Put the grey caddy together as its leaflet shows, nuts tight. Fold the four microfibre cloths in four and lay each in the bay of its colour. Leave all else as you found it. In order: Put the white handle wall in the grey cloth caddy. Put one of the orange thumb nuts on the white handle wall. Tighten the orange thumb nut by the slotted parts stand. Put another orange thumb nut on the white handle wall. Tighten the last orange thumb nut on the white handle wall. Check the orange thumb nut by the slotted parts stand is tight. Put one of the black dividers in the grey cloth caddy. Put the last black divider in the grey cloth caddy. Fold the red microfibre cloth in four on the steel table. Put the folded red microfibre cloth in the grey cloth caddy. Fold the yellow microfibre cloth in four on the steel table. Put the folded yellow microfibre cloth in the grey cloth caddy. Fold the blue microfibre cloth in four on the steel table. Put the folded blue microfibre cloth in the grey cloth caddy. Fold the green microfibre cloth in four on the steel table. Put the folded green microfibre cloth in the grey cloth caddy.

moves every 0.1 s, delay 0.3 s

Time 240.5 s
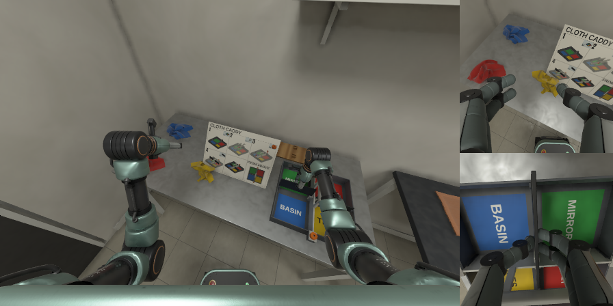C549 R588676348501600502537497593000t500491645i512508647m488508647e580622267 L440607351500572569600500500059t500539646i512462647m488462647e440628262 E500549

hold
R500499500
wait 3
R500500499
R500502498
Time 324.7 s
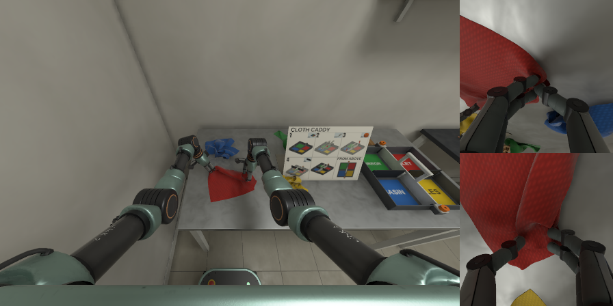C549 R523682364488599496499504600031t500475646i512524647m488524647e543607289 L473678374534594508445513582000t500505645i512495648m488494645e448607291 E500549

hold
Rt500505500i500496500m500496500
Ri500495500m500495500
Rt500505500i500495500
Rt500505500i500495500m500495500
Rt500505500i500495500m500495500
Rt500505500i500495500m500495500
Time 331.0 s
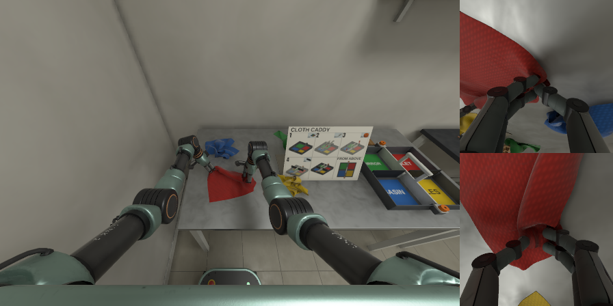C549 R523683362488599498500502600018t500482645i512517647m488516646e542611286 L473678374534594508445513582000t500505645i512495648m488494645e448607291 E500549

hold
Rt500505500i500494500m500496501
Rt500505500i500494499m500496500
Rt500505500i500494499m500496500
Rt500505500i500494500m500496500
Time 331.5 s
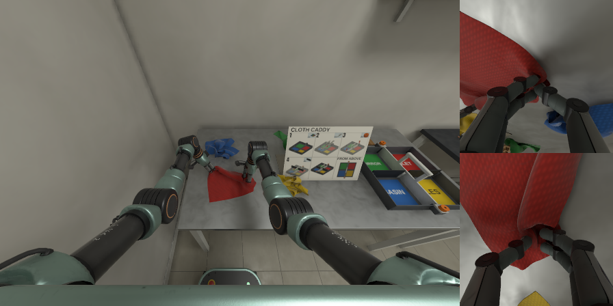C549 R523683362488599498500502600009t500486645i512512647m488512646e542611286 L473678374534594508445513582000t500505645i512495648m488494645e448607291 E500549

Rt500505500i500495500m500496501
Rt500506500i500495500
Rt500502499i500493499m500501500
Rt500507497i500494498m500496499
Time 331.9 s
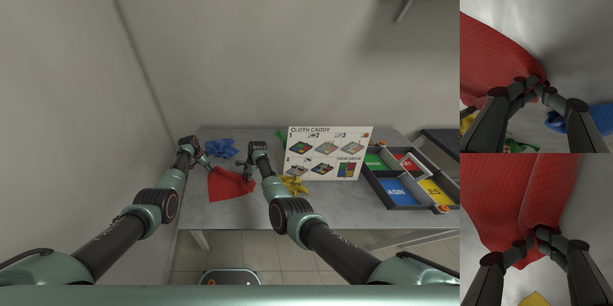C549 R523683362488599498500502600002t500489647i512507647m488509647e542611286 L473678374534594508445513582000t500505645i512495648m488494645e448607291 E500549

Rt500511495i500491496m500493497
Rt500513495i500491496m500492497
hold
hold
hold
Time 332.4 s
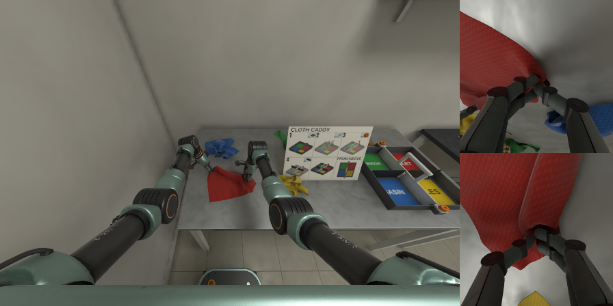C549 R523683362488599497500503600000t500489647i512505648m488508646e542611286 L473678374534594508445513582000t500505645i512495648m488494645e448607291 E500549

R501501498t500515494i500490495m500492497
Rt500521490i500485493m500487495
Rt500525486i500481490m500483492
Rt500525486
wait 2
R501497499500500501500
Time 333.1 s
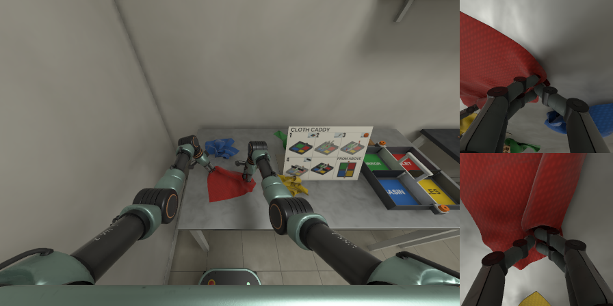C549 R523683362488599497500503600000t500490647i512505647m488507646e542611286 L473678374534594508445513582000t500505645i512495648m488494645e448607291 E500549

R501492500501500503500
R501487501501500504500
R502484502502500504500
R502484504502500504500
R502486507502500504500
R502486510502500504500
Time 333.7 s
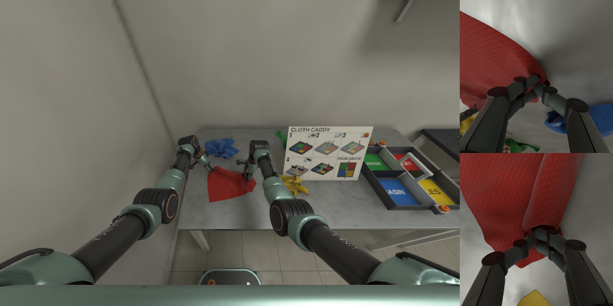C549 R523680362484599498500502600000t500491646i512505647m488506646e543612284 L473678374534594508445513582000t500505645i512495648m488494645e448607291 E500549

R503487510502500504500
R503487510502500504500
R503487509502500503500
R502489507502500503500
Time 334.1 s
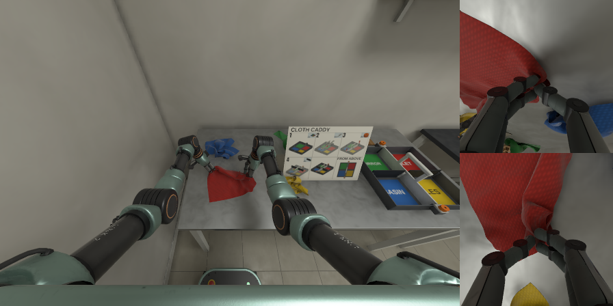C549 R524674366479598501500499600000t500491646i512505647m488507646e546611286 L473678374534594508445513582000t500505645i512495648m488494645e448607291 E500549

R502492505502500502500
R501495503
hold
hold
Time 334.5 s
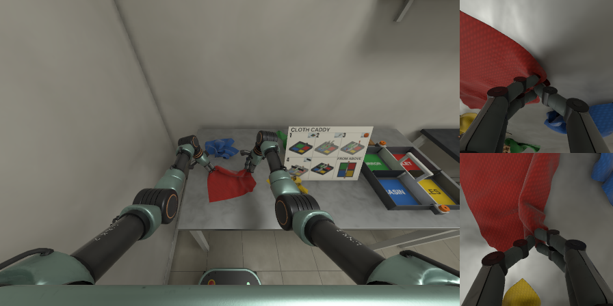C549 R525670370475597504500496600000t500491646i512505647m488507646e548609288 L473678374534594508445513582000t500505645i512495648m488494645e448607291 E500549

hold
hold
R502496499500500502500 L498488496501502499500
R503493500500500504500 L496478493502504499500
R504491500501500504500 L495473492503505498500
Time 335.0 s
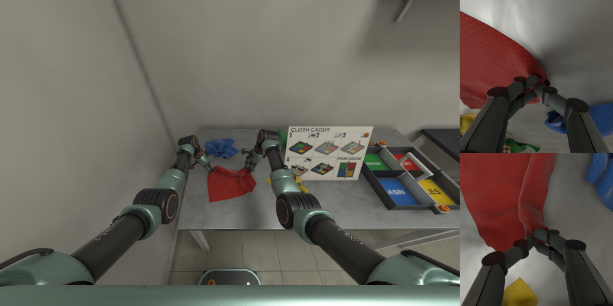C549 R525669371474597504500495600000t500491646i512505647m488507646e548609288 L473678374534594508445513582000t500505645i512495648m488494645e448607291 E500549

R503489498501500504500 L496473490503505498500
R503485491501500504500 L496474486503505498500
R502479483502501505500 L497474481503505497500
R502476477503501505500 L498474477503505496500
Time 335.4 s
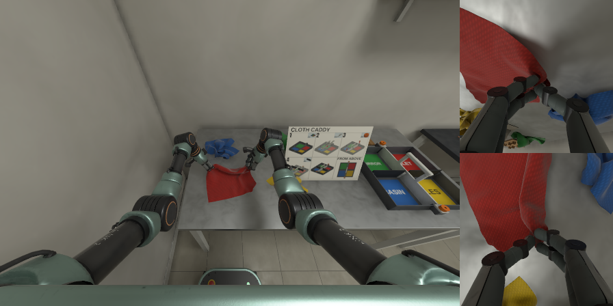C549 R526666371469595505500495600000t500491646i512505647m488507646e550610288 L472668371537592510450511586000t500505645i512495648m488494645e446612286 E500549

R501475476502500505500 L498473476503504496500
R501475477502500505500 L499474476503504497500
R501475478502500505500 L499474478503505497500
R501476478502500505500 L499475478503505497500
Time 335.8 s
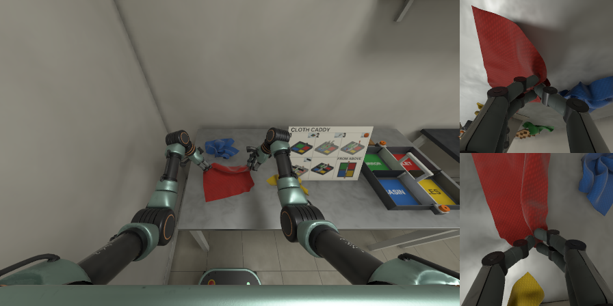C549 R527657363463593508501491600000t500491646i512505647m488507646e551617280 L471658363542590512456509590000t500505645i512495648m488494645e445619278 E500549

R501476478502500505500 L498474478503504496500
R501475477502500505500 L498474477503504496500
R502475477502500505500 L498474477504505496500
R501476478501500506500 L499476477503504496500
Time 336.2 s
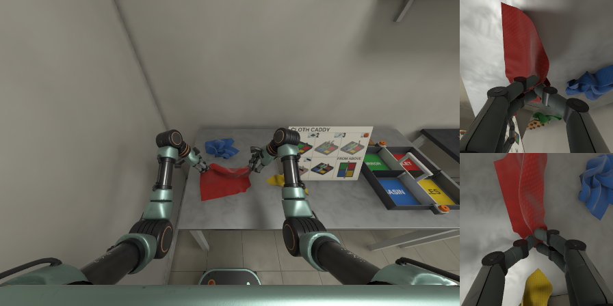C549 R527647355457589512503488599000t500491646i512505647m488507646e553622273 L470648354546588513462506592000t500505645i512495648m488494645e443623271 E500549

R501479480501499506500 L500479479502503496500
R501480480501499506500 L500480481502503495500
R501480480500499506500 L500480481503503495500
R500480480500500507500 L499480480503503495500
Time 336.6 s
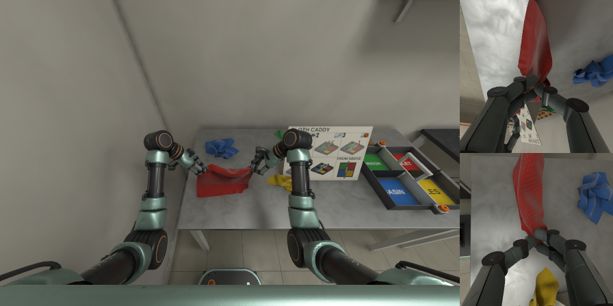C549 R527639347451586514504486599000t500491646i512505647m488507646e555624269 L470639347551585515467504594000t500505645i512495648m488494645e441625268 E500549

R500479480500500507500 L500479479503503495500
R501480479501500506500 L500479479502503495500
R501479479501499506500 L500479479502503495500
R501480480501499506500 L500480480503503495500
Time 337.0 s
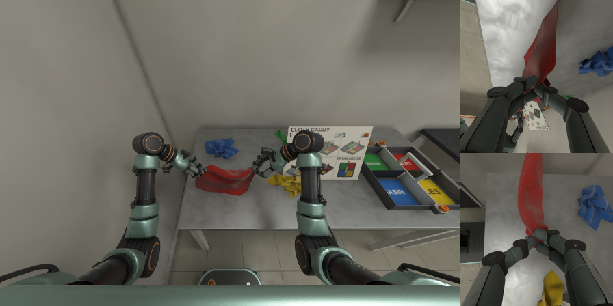C549 R527631339444581515504485599000t500491646i512505647m488507646e560626265 L470631339557581516471502596000t500505645i512495648m488494645e436627263 E500549

R501480481500500507500 L500480481503503495500
R500479480500500507500 L500479480503503494500
R500481481501499506500 L499480481503503495500
R500488487501499504500 L500488487
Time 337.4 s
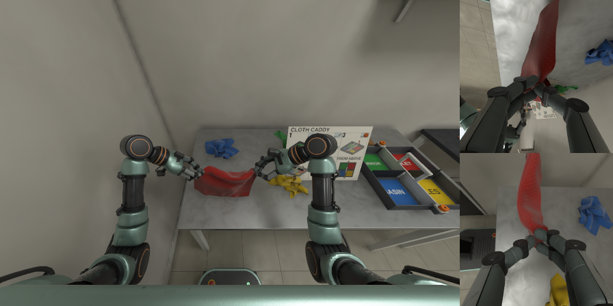C549 R528623332437576515505484599000t500491646i512505647m488507646e567628261 L470623331563576517474500597000t500506645i512495648m488494645e429628260 E500549

L500495494
L500499499499501499500
hold
R500499500
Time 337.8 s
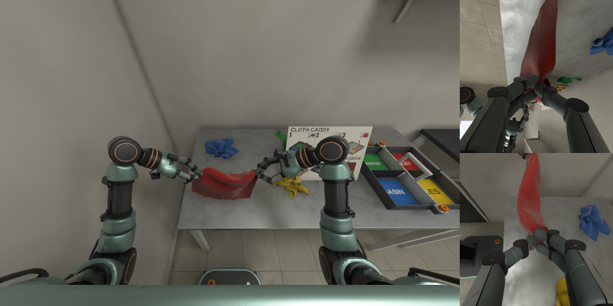C549 R528616326432571516506484598000t500491646i512505647m488507646e576627258 L470616325567572517477498597000t500506645i512495648m488494645e422627257 E500549

hold
hold
hold
hold
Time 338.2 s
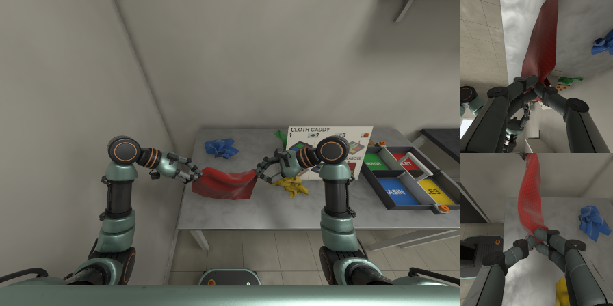C549 R528616326432571516506484599000t500491646i512505647m488507646e576627258 L470616325568572516478499597000t500506645i512495648m488494645e421627257 E500549

hold
hold
hold
hold
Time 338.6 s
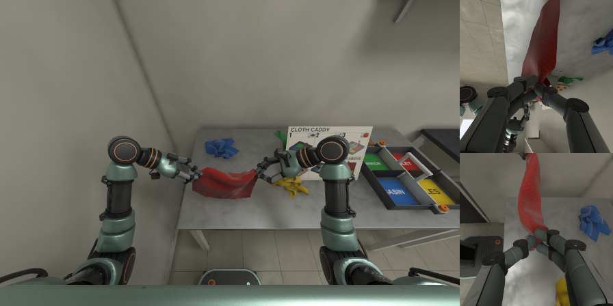C549 R528616326432571516506484599000t500491646i512505647m488507646e576627258 L470616325568572516478499597000t500506645i512495648m488494645e421627257 E500549

hold
hold
hold
hold
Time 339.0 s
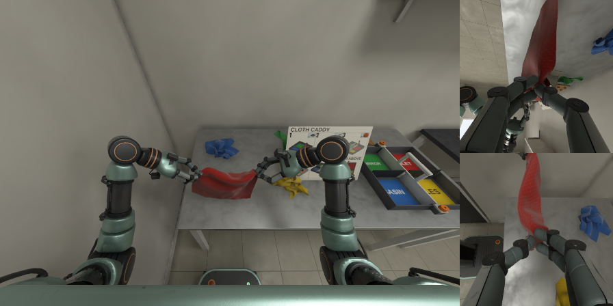C549 R528616326432571516506484599000t500491646i512505647m488507646e576627258 L470616325568572516478499597000t500506645i512495648m488494645e421627257 E500549

hold
hold
hold
hold
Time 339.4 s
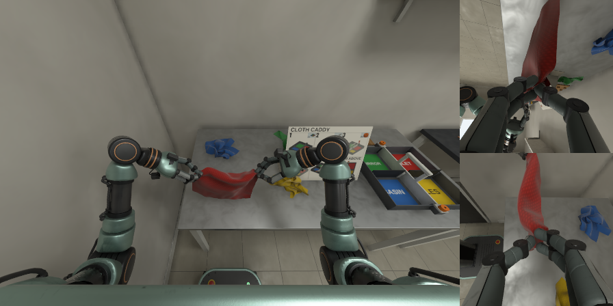C549 R528616326432571516506484599000t500491646i512505647m488507646e576627258 L470616325568572516478499597000t500506645i512495648m488494645e421627257 E500549

hold
hold
hold
hold
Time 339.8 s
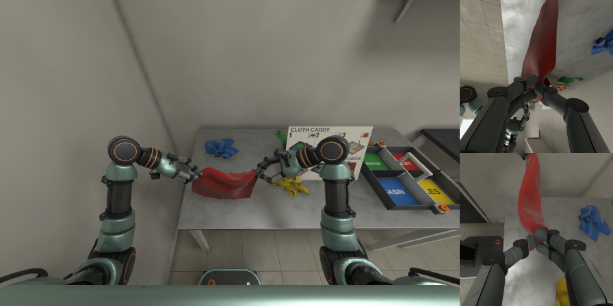C549 R528616326432571516506484599000t500491646i512505647m488507646e576627258 L470616325568572516478499597000t500506645i512495648m488494645e421627257 E500549

hold
hold
hold
hold
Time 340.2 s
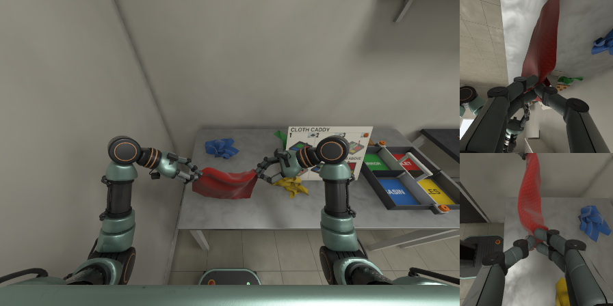C549 R528616326432571516506484599000t500491646i512505647m488507646e576627258 L470616325568572516478499597000t500506645i512495648m488494645e421627257 E500549

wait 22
R502509500 L500509500501500502500
R504518501 L500520501501500505500
R506524501 L500526501500500506500
R505523502500500499500 L500524503500500506500
R503521509499500497500 L500522509499499505500
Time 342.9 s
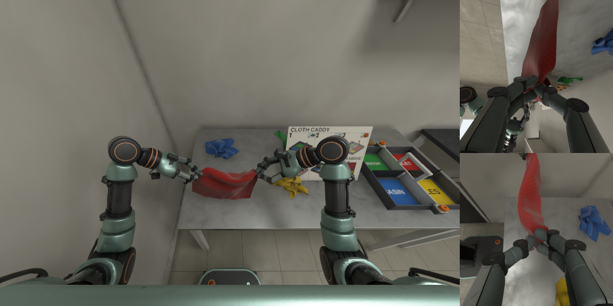C549 R528619326432571515506484599000t500491646i512505647m488507646e577628256 L470619326566573517478498597000t500506645i512495648m488494645e424628255 E500549

R500518516499500495500 L500520516498498505500
R499516521499501494500 L500518521498497504500
R499516521499501493500 L500517521498497504500
R499516520499500493500 L500517520498498504500
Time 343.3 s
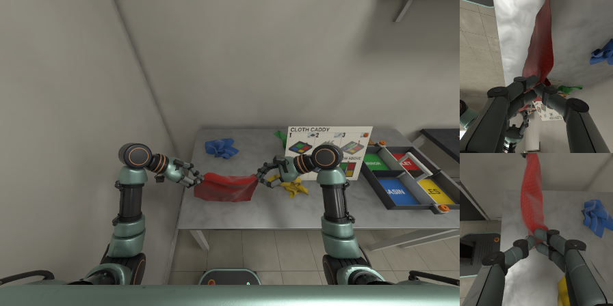C549 R529628329433573515505485599000t500491646i512505647m488507646e573629255 L470629329561578516477497597000t500506645i512495648m488494645e431629255 E500549

R499516519500500493500 L500517520498498504500
R500516519500500493500 L500517520498497503500
R500516519499501493500 L500517520498497503500
R499516520499501493500 L500517520497497504500
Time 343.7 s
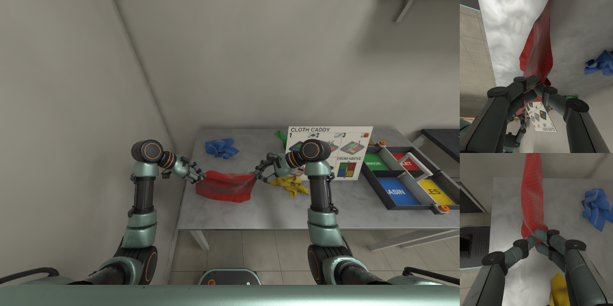C549 R529635337440578514504486599000t500491646i512505647m488507646e567628259 L470636336556581515474499597000t500505645i512495648m488494645e436629258 E500549

R499516521500500494500 L500517521498497504500
R499516521500500495500 L500516521498497504500
R500515521500501495500 L501515521499497504500
R500514521500501495500 L501513521499497504500
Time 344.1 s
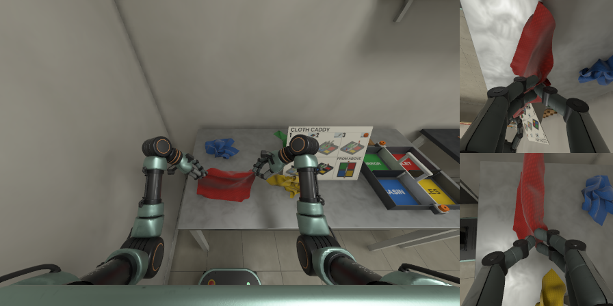C549 R529643346448585513503487599000t500491646i512505647m488507646e559625267 L470644346551585514470502596000t500505645i512495648m488494645e440626265 E500549

R500514522501500496500 L500514522499496503500
R500513522501500496500 L500514522499496503500
R500514522501501496500 L500514522499496504500
R499514522500501496500 L501514522499497504500
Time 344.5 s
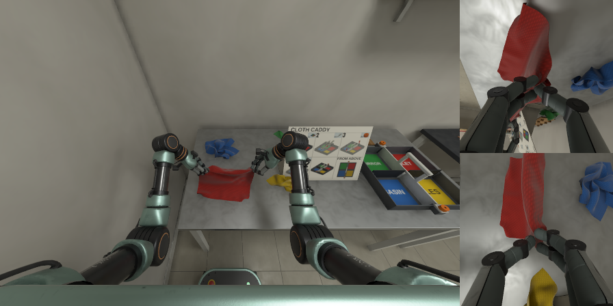C549 R529649355454588512503488599000t500491646i512505647m488506646e557622273 L470651355546588513467503594000t500505645i512495648m488494645e443623272 E500549

R500514521500501496500 L500514522499496504500
R500514522501500496500 L500514522499496504500
R500513520501500496500 L500513520499497503500
R500508513 L500508513500498502500
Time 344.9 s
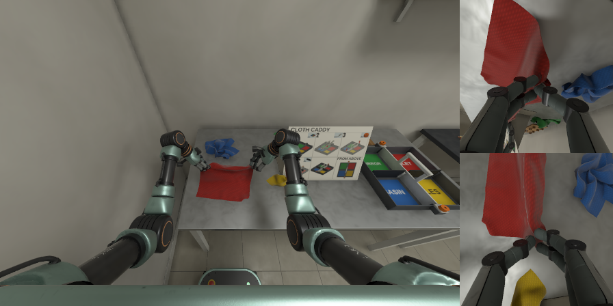C549 R529656365458590512502487599000t500491646i512505647m488506646e555617280 L470658365541590514462503592000t500505645i512495648m488494645e445618279 E500549

hold
hold
hold
hold
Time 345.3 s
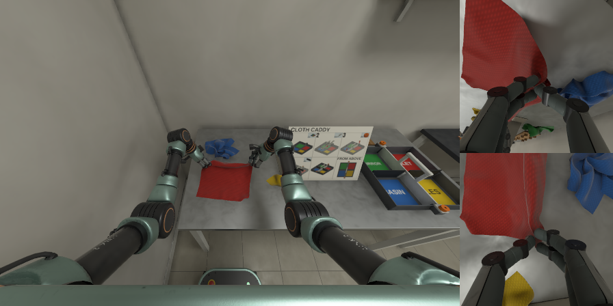C549 R529660371462592513502487599000t500491646i512505647m488506646e554614284 L470662371538592514459504591000t500505645i512495648m488494645e445614283 E500549

hold
L500500500
R500499500
hold
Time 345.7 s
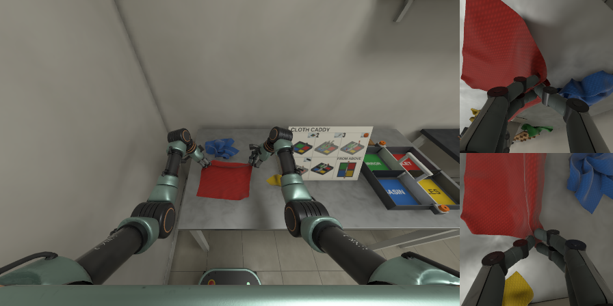C549 R529660372462592513502487599000t500491646i512505647m488506646e554614284 L470662372537592514458503591000t500505645i512495648m488494645e445614284 E500549

R500499499
L500499499
hold
R500492500 L500494500
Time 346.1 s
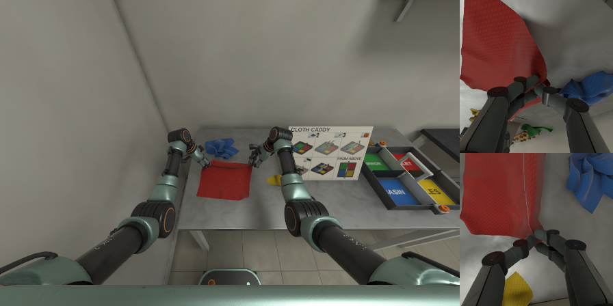C549 R529661372462592513502487599000t500491646i512505647m488506646e554614284 L470662372537592514458503591000t500505645i512495648m488494645e445614284 E500549

R500481501501500501500 L500484500501501499500
R500472502502500501500 L500476501502502499500
R500469501502500501500 L499474501502502499500
R499469501502500501500 L500475501502502499500
R499470502501500502500 L500475502502502499500
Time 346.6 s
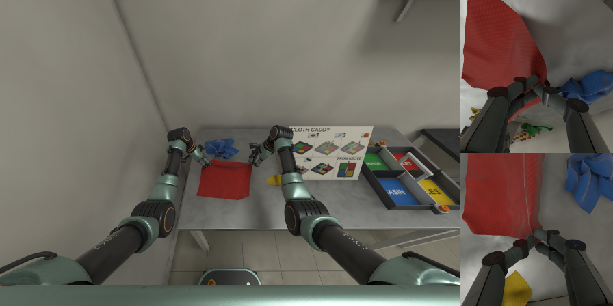C549 R529656372462591514502486599000t500491646i512505647m488506646e554613285 L470659372538591515459502591000t500505645i512495648m488494645e445614284 E500549

R500472501501500502500 L500476501502502498500
R501475500501500502500 L500478499
R500478497500500502500 L500481497500501498500
R500479497500500502500 L500480497500501498500
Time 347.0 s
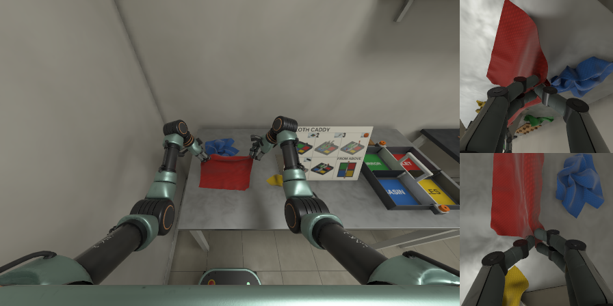C549 R529644374460590516503484599000t500491646i512505647m488506646e554611287 L470649374540590517462500592000t500505645i512495648m488494645e445612286 E500549

R500479497500500502500 L499481498501501498500
R501479498500500502500 L499481498501501498500
R500479498500500502500 L500482498
R500480498500500502500 L500481497500501498500
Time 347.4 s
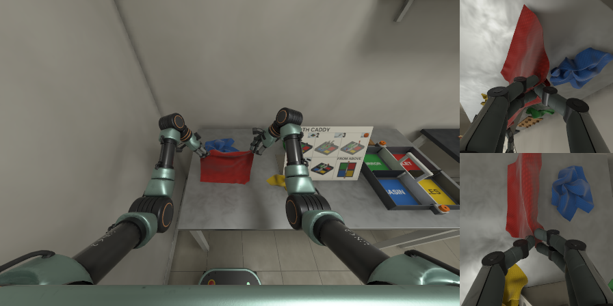C549 R529635373458589517503483599000t500491646i512505647m488506646e555610289 L470641373543589517463500593000t500505645i512495648m488494645e444612287 E500549

R500479497500499502500 L500481497
R501479497500499502500 L499481497500501498500
R500483497500500502500 L500485498
R500491498 L500492498500501499500
